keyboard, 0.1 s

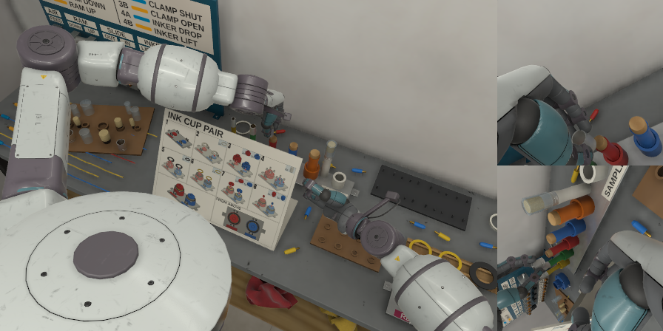R 147 869 610, -82 -26 51, 5 86 50, 11, tips 24 36 133, 26 80 136, 9 55 93. L 68 890 821, 0 100 0, -36 0 -93, 15, tips 22 -39 153, 34 -75 155, 9 -74 155. Base. Camera 1059, 0 80 61, 100 -1 0

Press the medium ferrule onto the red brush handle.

R> x1 L> x15
